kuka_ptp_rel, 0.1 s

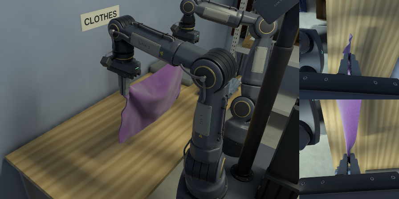R joints 6 8 34 80 -22 102 -64, 386 -190 362, 0 0 -100, 100 -1 0, 5. L joints -79 17 -77 80 -3 97 91, 390 212 362, 0 0 -100, 100 -1 0, 5. Torso joints 459. Base. Camera -135 801 842, 48 -68 -55, -80 -59 3

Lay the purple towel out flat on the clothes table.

R: PTP_REL {A1 0.24, A2 -0.22, A3 -0.12, A4 0.23, A5 0.09, A6 -0.16, A7 -0.31}
R: GRIP(6.2)
L: PTP_REL {A1 -0.02, A2 -0.18, A3 -0.10, A4 -0.06, A5 -0.17, A6 0.10, A7 -0.12}
L: GRIP(5.8)
